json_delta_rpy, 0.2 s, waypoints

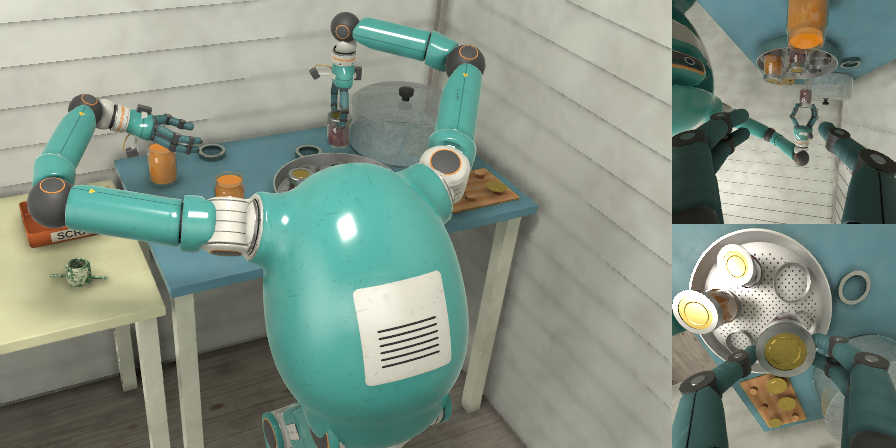R 520 -192 210, 0 0 -100, 96 -28 0, 54, tips 0 -35 145, 12 37 147, -12 35 146. L 462 212 249, -10 -93 -35, 99 -10 0, 77, tips 0 47 146, 12 -46 146, -12 -47 146. Base. Camera -1089 575 1058, 75 -36 -55, -40 -91 5

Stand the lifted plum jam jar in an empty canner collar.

{"right": {"position": {"x": 29.1, "y": -34.0, "z": -67.4}, "rotation": {"roll": 0.1, "pitch": -0.3, "yaw": -0.4}, "grip": 0.31, "thumb": {"thumb_x": 0.0, "thumb_y": 34.8, "thumb_z": -12.9}, "index": {"index_x": 0.0, "index_y": -31.6, "index_z": -8.8}, "middle": {"middle_x": 0.0, "middle_y": -29.9, "middle_z": -9.0}}, "left": {"position": {"x": 0.2, "y": 0.1, "z": -0.2}, "rotation": {"roll": 0.0, "pitch": 0.3, "yaw": -0.2}, "thumb": {"thumb_x": 0.0, "thumb_y": 0.2, "thumb_z": 0.0}, "index": {"index_x": 0.0, "index_y": -0.3, "index_z": -0.1}, "middle": {"middle_x": 0.0, "middle_y": -0.9, "middle_z": -0.1}}, "base": {"forward": -0.2, "left": 0.3, "turn_left": -0.1}}
